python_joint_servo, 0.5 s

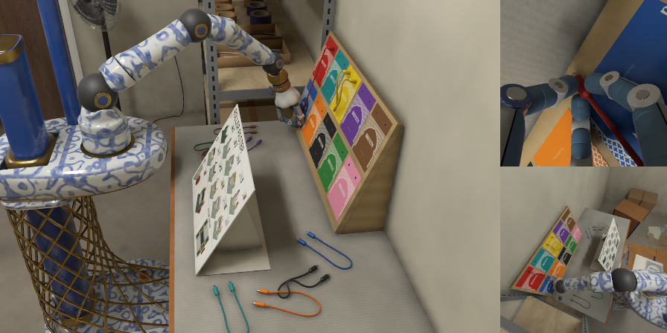R joints -22 59 2 70 -19 31 37, 689 225 55, 38 0 -93, 93 1 38, 9, tips 0 -14 146, 12 3 146, -11 3 146. Torso joints 584. Base. Camera 336 -1326 963, 10 81 -57, 99 -12 -1
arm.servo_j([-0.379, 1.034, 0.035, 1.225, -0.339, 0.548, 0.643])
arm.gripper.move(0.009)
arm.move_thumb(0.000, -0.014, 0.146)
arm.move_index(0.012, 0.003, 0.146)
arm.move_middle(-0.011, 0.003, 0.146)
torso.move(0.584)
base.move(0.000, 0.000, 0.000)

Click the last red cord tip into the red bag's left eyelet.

arm.servo_j([-0.393, 0.986, 0.024, 1.301, -0.342, 0.522, 0.662])
arm.gripper.move(0.000)
arm.move_index(0.000, 0.003, 0.142)
arm.move_middle(0.001, 0.004, 0.142)
